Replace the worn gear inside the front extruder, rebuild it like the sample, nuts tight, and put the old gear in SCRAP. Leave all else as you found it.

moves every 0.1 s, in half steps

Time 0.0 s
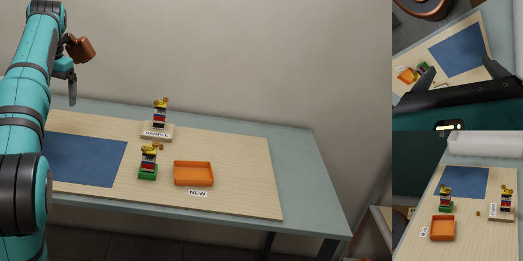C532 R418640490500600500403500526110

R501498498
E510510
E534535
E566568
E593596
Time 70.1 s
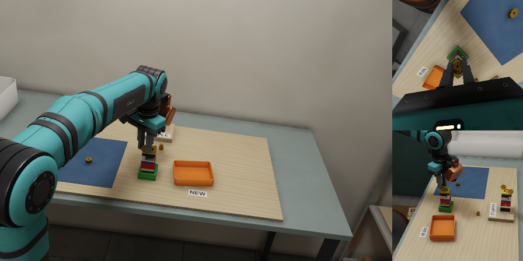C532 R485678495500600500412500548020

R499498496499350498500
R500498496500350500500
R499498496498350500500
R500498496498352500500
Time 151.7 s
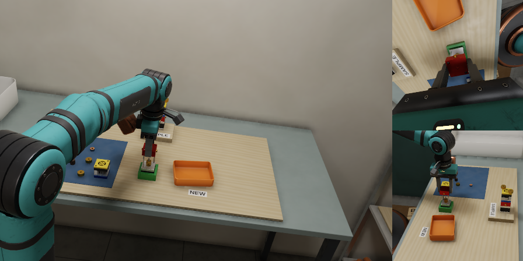C532 R489682499500600500496500400042

R500536498
R500536498
R500536498
R500534498
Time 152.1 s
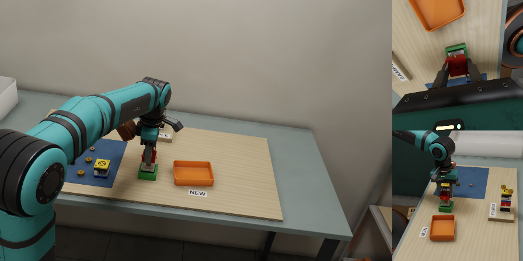C532 R489689498500600500496500400042

R498534498
R498530498
R498522500
R500512500
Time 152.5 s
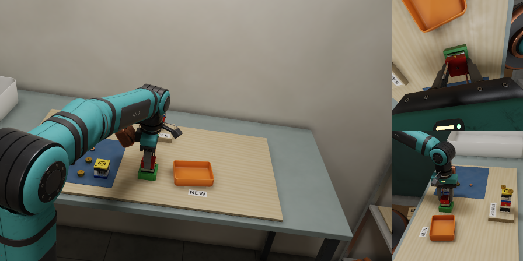C532 R489694499500600500496500400042

R500504498500500500514
hold
R500500498
hold
hold
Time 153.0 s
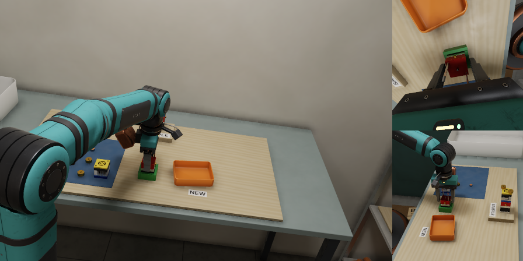C532 R489695499500600500496500400056

hold
R498472498
R498446498
R500420498
R500410498
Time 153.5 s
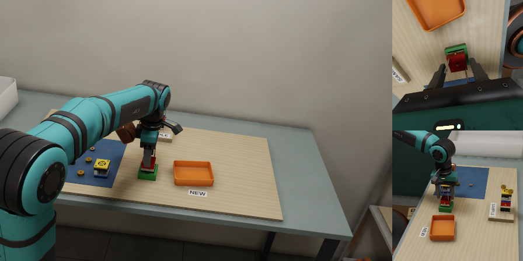C532 R488689499500600500496500400056

R498408500
R490410502500498500500
R470426511
R447450522500494500500
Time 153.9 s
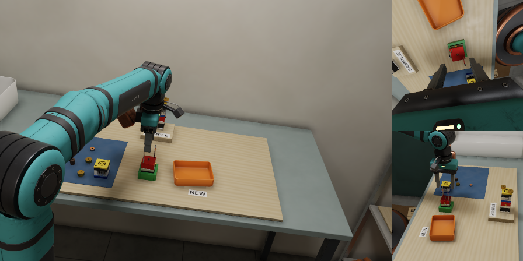C532 R488676499500600500496500400056

R417480537500492500500
R395506547500490500472
R383528552500488502500
R380542554500488502500
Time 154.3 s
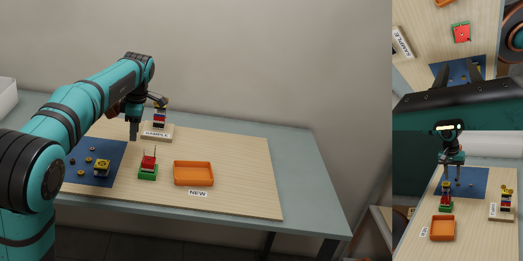C532 R473673506501600500501500400031

R381554555500488502500
R382562552500488500500
R385570551502490500500
R389574549502490502500
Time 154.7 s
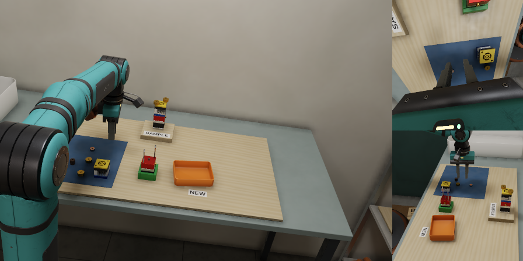C532 R454683515501600500508500400028

R400576544502490502500
R416578539
R441570526500494502500
R466556514
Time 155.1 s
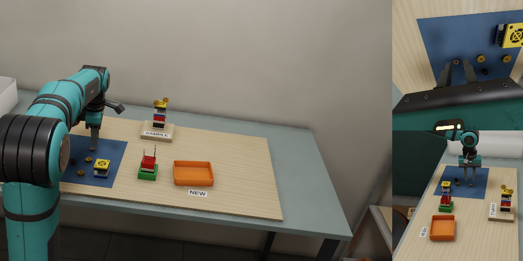C532 R440694521500600500512500401028

R485532504
R496514499
hold
hold
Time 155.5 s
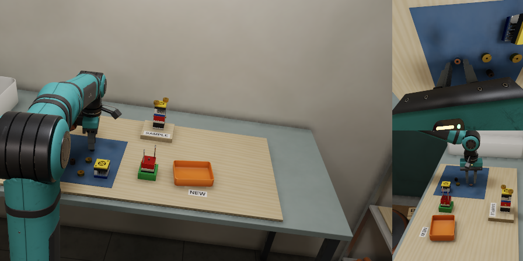C532 R437700523500600500513500401028

hold
R502510498
R502520498
R502526498
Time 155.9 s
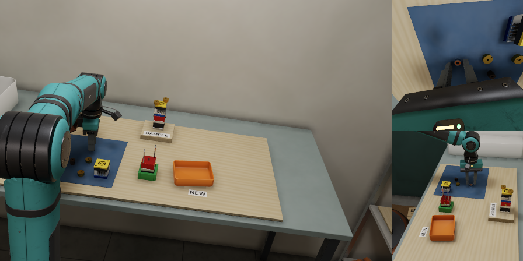C532 R437702523500600500513500401028

R502522498
R500512498
hold
hold
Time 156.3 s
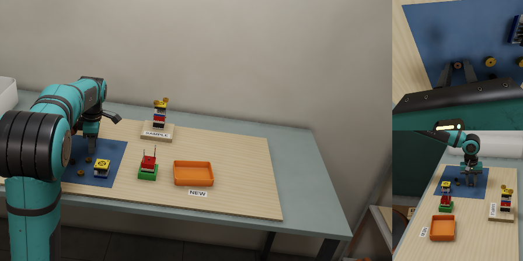C532 R437705523500600500513500401028

R500498498500500498472
hold
hold
hold
hold
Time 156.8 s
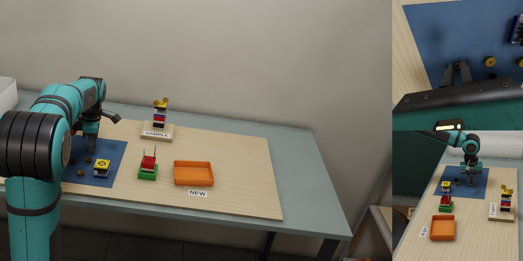C532 R437705523500600500513500401015

hold
R503476496
R509452495
R526424485502498500500
R548408476500494500500
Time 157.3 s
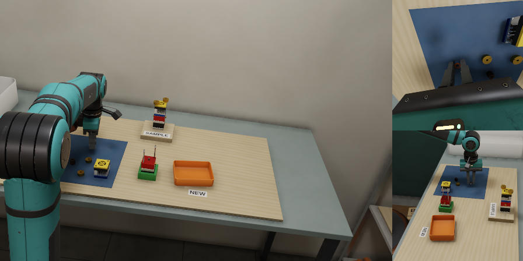C532 R438699522500600500513500401015

R571406465500492500500
R587408458500492500500
R599418451500492500500
R606426449500490500500
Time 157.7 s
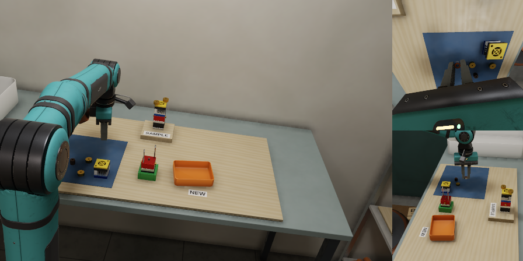C532 R451685516500600500518500402015

R611434447500490500500
R615442445500488500500
R616450443500488498500
R618460443498488498500
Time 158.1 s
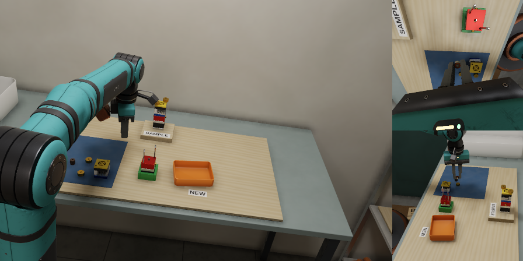C532 R469675508499600501524501403015

R612476445499490498500
R602496451499492498500
R577520463499494498500
R549538475
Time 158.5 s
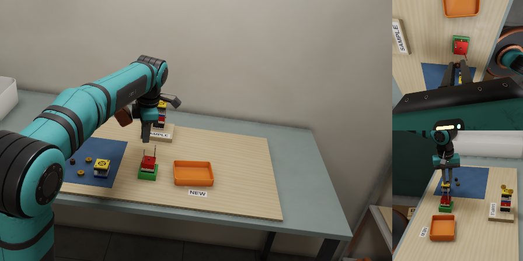C532 R486673500500600500529500404015

R523552486
R508558494500498500500
R501552498
R501540498
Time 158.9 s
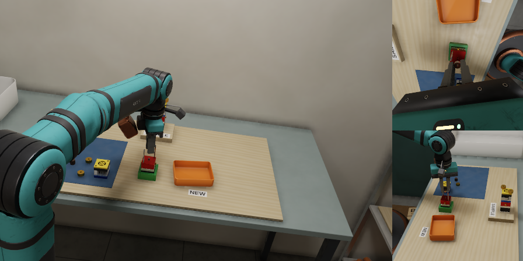C532 R489682499500600500530500405015

R501524498
hold
hold
R498498499
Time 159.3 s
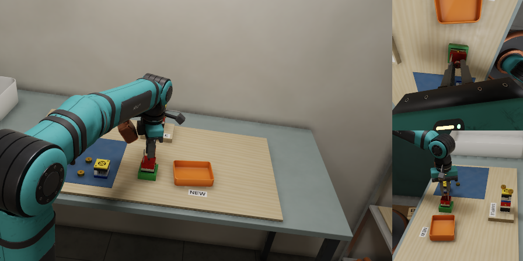C532 R489685499500600500530500405015

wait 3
R499500497
R497504497
R497510497
R499514497
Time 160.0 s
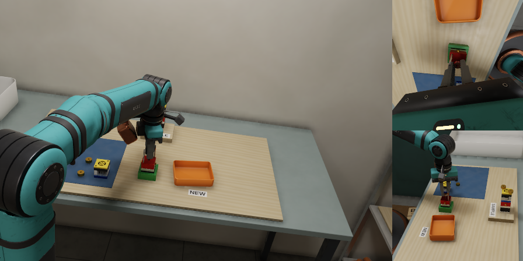C532 R489686498500600500530500405015

R498514499
R500512500
R498510499
R499508497
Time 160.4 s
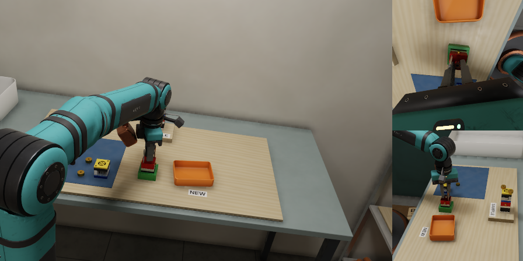C532 R489688499500600500530500405015

R499506497
hold
hold
R499502497
R499500497500500500510
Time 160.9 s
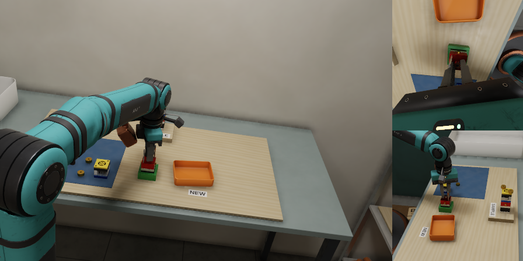C532 R489689499500600500530500405016

R499498497500500500506
hold
R501486498
R501480498
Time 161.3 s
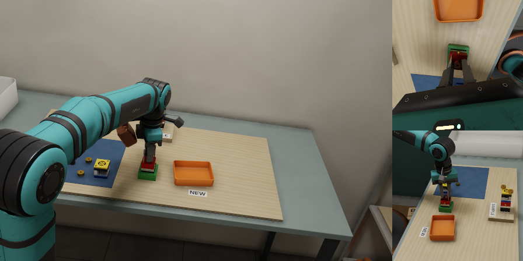C532 R489688499500600500530500405021

hold
hold
hold
R498496499500500500479
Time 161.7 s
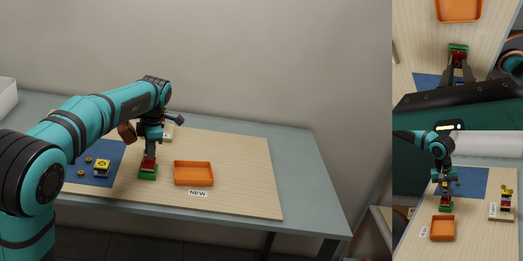C532 R489686498500600500530500405021

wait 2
R501498498
hold
R501506498
R499512497
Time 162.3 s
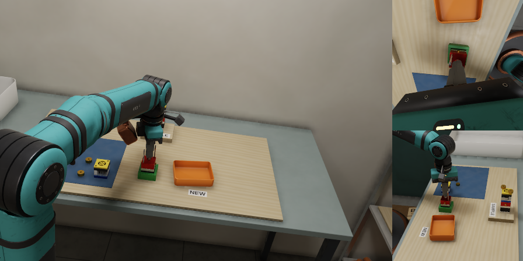C532 R489686499500600500530500405000

R499518497
R499524497
R498530499
R498534499
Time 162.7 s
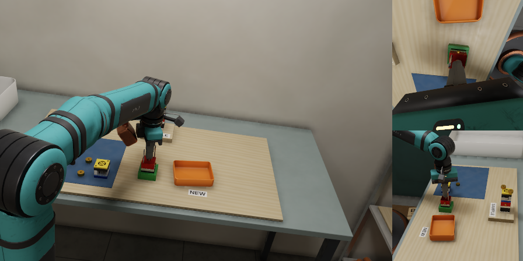C532 R489688498500600501530501405000

R498532499
hold
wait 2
R498504499
R498478499
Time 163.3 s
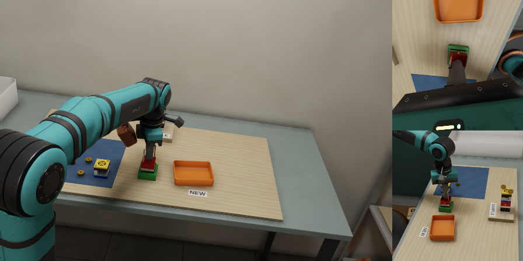C532 R489688498500600500530500405000

R499450497
R497422497
R492412493500502500500
R481420494500506500540
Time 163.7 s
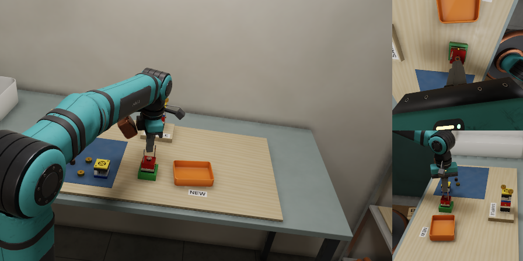C532 R488679498500600500530500405000

R457442490500512500540
R431464487500518500540
R402496480500524500531
R384522478500528500500
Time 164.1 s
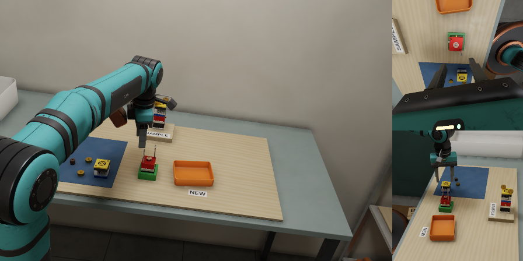C532 R479672497500600500522500402056

R378544477500530500500
R380556476502530500500
R394568479502528502500
R411572482502524502500
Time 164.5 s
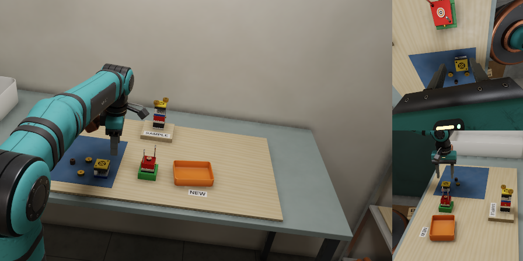C532 R460680494501600500505500400056

R441566487500516502500
R466554491
R486534496
hold
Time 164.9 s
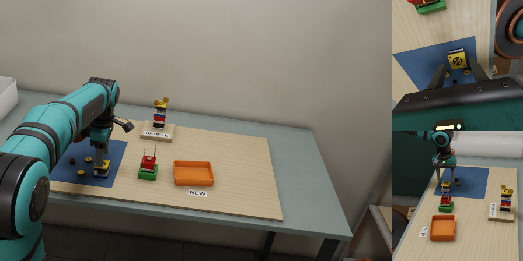C532 R453690492500600500498500400056

hold
hold
hold
R500512498
R500528498
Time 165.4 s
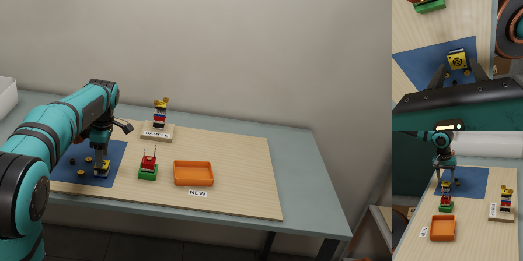C532 R452691492500600500498500400056

R500542498
R500546498
R500548498
R500546498
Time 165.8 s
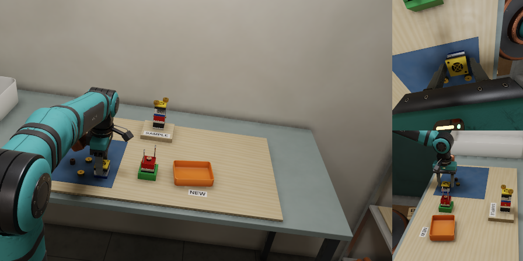C532 R452698492500600500498500400056

R500538498
R500528498
hold
hold
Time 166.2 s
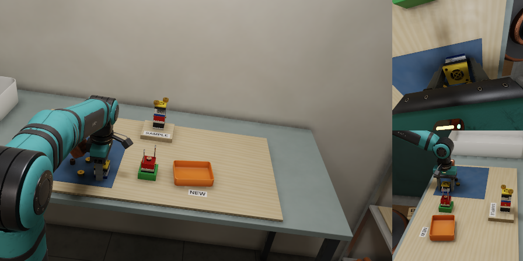C532 R452704492500600500498500400056

hold
R500498498500502500460
R500498498500502500460
R500498498500500500460
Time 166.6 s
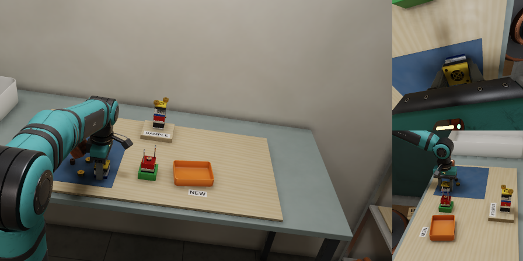C532 R452704492500600500498500400042

R500498498500500500490
R500498498500500500490
R500498498500500500490
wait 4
R500478498
R502456500
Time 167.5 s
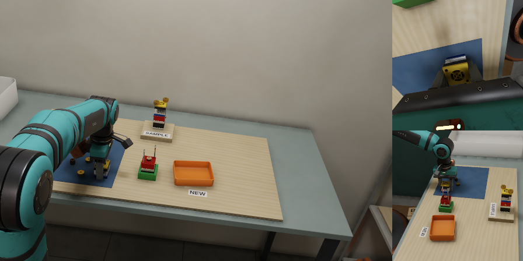C532 R452703492500600500498500400042

R508424500
R516402502
R530390503
R544388505
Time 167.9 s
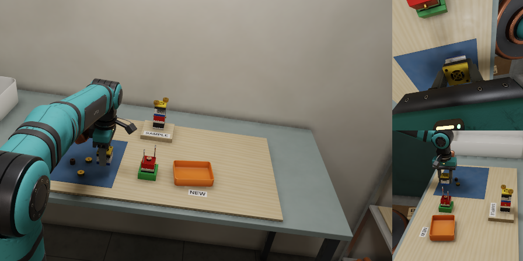C532 R455688493500600500498500400042

R562396509500502500500
R576406511
R592420514
R602436515
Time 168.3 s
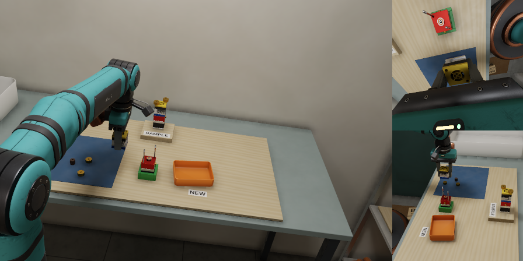C532 R468674495499600500497500400042

R610458517500502498500
R611478517
R596502515
R574520512500502498500
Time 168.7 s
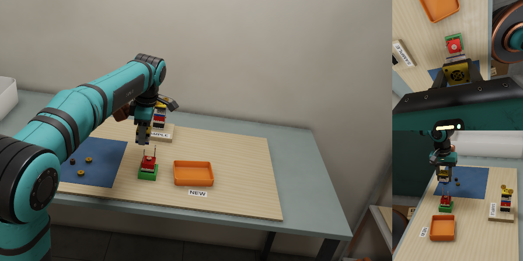C532 R485671498500600500496500400042

R544528506
R522528503
hold
R500508498
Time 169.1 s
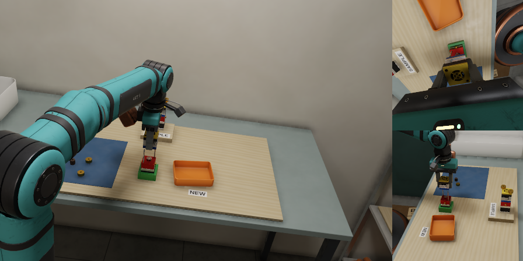C532 R489675499500600500496500400042

hold
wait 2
R498498498
R498500498
R498506498
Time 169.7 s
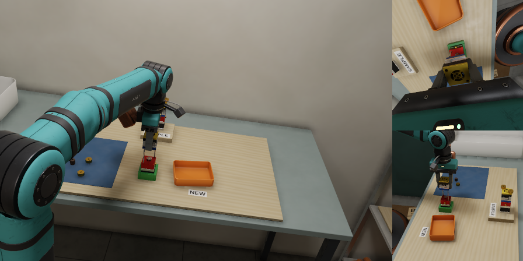C532 R489676498500600500496500400042

R498510498
R498512498
R498510498
R500506498
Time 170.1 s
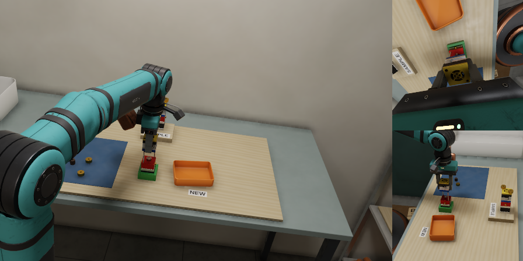C532 R488678498500600500496500400042

hold
hold
hold
R498510498
R498524498
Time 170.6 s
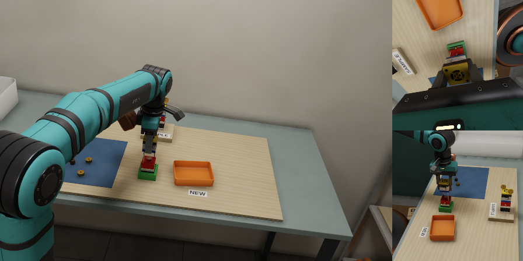C532 R489678498500600500496500400042

R498536500
R500540500
R500540500
R500538498
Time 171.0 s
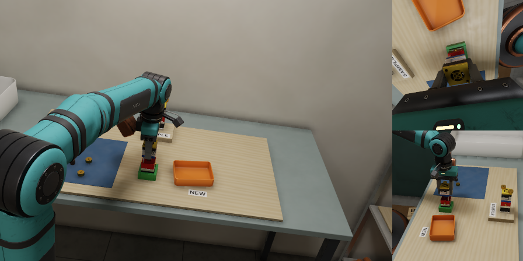C532 R489685499500600500496500400042

R498532498
R498522498
R498512498
hold
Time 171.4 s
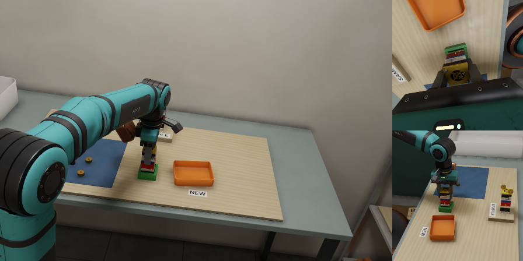C532 R488689499500600500496500400042

hold
R500502498500500502514
hold
hold
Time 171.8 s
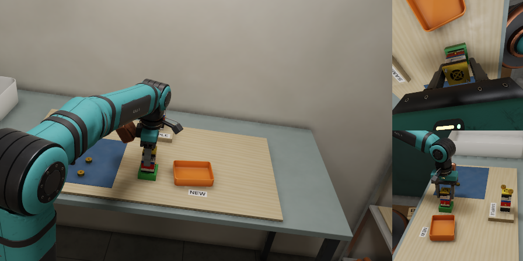C532 R489690499500600500496500400056

hold
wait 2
R498472498
R498446498
R498420498
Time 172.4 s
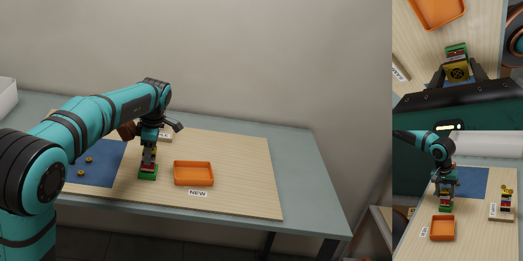C532 R488687499499600500496500400056

R496412498
R482420495500494500500
R462434490502488498500
R427458483502478498500
